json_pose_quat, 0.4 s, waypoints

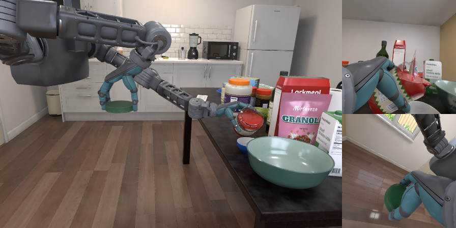R 454 -303 233, 1 -1 -100, -99 -10 -1, 78, tips 15 1 124, 21 93 125, 5 94 125, -12 89 122. L 846 72 110, 81 -31 -51, -58 -56 -59, 93, tips 13 9 124, 20 -99 126, 3 -99 126, -13 -100 122. Base. Camera 768 -914 423, -24 92 -30, 97 26 2
{"right": {"position": [0.454, -0.303, 0.233], "rotation": [0.000, 0.742, -0.670, 0.004], "gripper": 0.078, "thumb": [0.015, 0.001, 0.124], "index": [0.021, 0.093, 0.125], "middle": [0.005, 0.094, 0.125], "ring": [-0.012, 0.089, 0.122]}, "left": {"position": [0.846, 0.072, 0.110], "rotation": [0.095, -0.737, 0.459, -0.488], "gripper": 0.093, "thumb": [0.013, 0.009, 0.124], "index": [0.020, -0.099, 0.126], "middle": [0.003, -0.099, 0.126], "ring": [-0.013, -0.100, 0.122]}, "base": [0.000, 0.000, 0.000]}

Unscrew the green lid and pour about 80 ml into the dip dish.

{"right": {"position": [0.456, -0.303, 0.233], "rotation": [0.000, 0.742, -0.671, 0.005], "gripper": 0.062, "thumb": [0.016, 0.050, 0.115], "index": [0.020, 0.064, 0.124], "middle": [0.006, 0.078, 0.124], "ring": [-0.011, 0.083, 0.122]}, "left": {"position": [0.847, 0.072, 0.109], "rotation": [0.125, -0.735, 0.482, -0.461], "gripper": 0.078, "thumb": [0.017, -0.043, 0.124], "index": [0.020, -0.072, 0.128], "middle": [0.004, -0.081, 0.124], "ring": [-0.012, -0.096, 0.123]}}
